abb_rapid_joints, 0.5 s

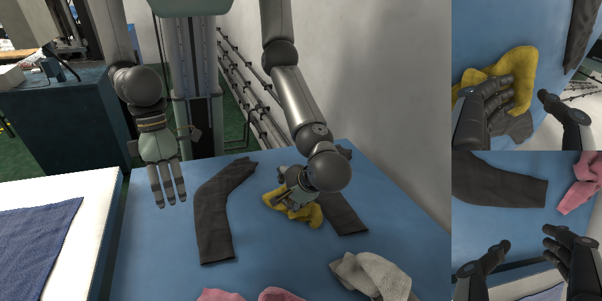R joints 1 2 -14 110 -9 -89 14, 524 -126 982, 37 6 -93, 92 14 37, 50, tips 0 -35 145, 23 32 146, 0 33 147, -23 33 146. L joints 32 -4 -2 46 -2 -114 23, 495 184 884, -58 2 -82, -78 -30 55, 36, tips 0 26 145, 23 -29 146, 0 -28 146, -23 -25 146. Torso joints 935. Base. Camera 898 -68 1378, -77 15 -62, 21 98 -2
T_ROB_R: MoveAbsJ [0.6,2.0,-14.1,110.5,-8.8,-88.7,14.4], vmax, fine, tool0;
T_ROB_R: g_MoveTo 49.6;
T_ROB_R: Set_thumb [0.0,-34.5,145.3];
T_ROB_R: Set_index [23.0,32.3,146.3];
T_ROB_R: Set_middle [0.0,32.8,146.6];
T_ROB_R: Set_ring [-23.0,33.3,146.4];
T_ROB_L: MoveAbsJ [32.5,-4.0,-2.1,46.4,-1.8,-114.2,23.4], vmax, fine, tool0;
T_ROB_L: g_MoveTo 35.6;
T_ROB_L: Set_thumb [0.0,25.6,145.1];
T_ROB_L: Set_index [23.0,-28.6,146.0];
T_ROB_L: Set_middle [0.0,-27.7,146.4];
T_ROB_L: Set_ring [-23.0,-24.7,146.4];
Set_torso [935.0];
Set_base [0.0,0.0,0.0];

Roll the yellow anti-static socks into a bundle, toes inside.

T_ROB_R: MoveAbsJ [0.8,2.0,-14.1,110.3,-8.8,-88.7,14.4], vmax, fine, tool0;
T_ROB_R: g_MoveTo 50.0;
T_ROB_R: Set_thumb [0.0,-35.0,145.0];
T_ROB_R: Set_index [23.0,33.0,146.2];
T_ROB_R: Set_middle [0.0,33.0,146.4];
T_ROB_R: Set_ring [-23.0,33.4,146.3];
T_ROB_L: MoveAbsJ [26.4,-3.9,-2.6,58.4,-2.1,-115.5,23.4], vmax, fine, tool0;
T_ROB_L: g_MoveTo 70.7;
T_ROB_L: Set_thumb [0.0,37.2,145.1];
T_ROB_L: Set_index [23.0,-51.1,145.7];
T_ROB_L: Set_middle [0.0,-51.3,144.3];
T_ROB_L: Set_ring [-23.0,-38.4,146.8];
Set_base [0.0,-0.1,0.0];
